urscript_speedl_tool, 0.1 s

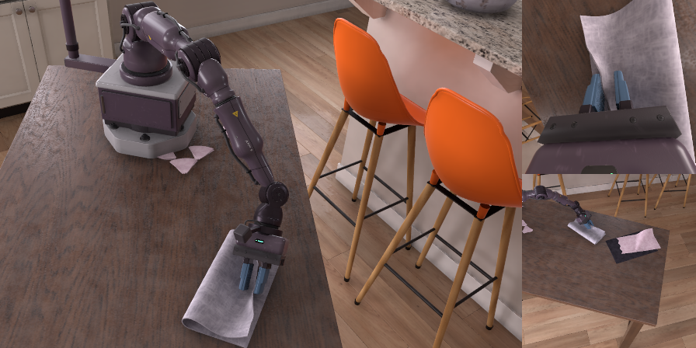R 35 832 686, -19 70 -69, -95 5 31, 19. Camera 1787, 4 63 78, 100 -6 0

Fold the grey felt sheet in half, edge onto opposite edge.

speedl(in_tool([0.000, -0.041, -0.012, 0.00, 0.00, 0.00]), a=5)
rq_move(142)
